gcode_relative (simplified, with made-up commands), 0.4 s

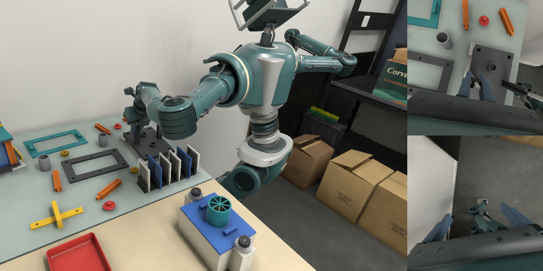R 101 -469 217, 0 0 -100, -98 -18 0, 110. L 319 361 91, 42 -12 -90, -27 -96 0, 18. Base. Camera -401 967 613, 49 -72 -49, -79 -60 11

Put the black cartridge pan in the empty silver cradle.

T2 G91 G1 X0.3 Y-0.5 Z-6.8 A0.0 B0.0 C0.0 S0.0
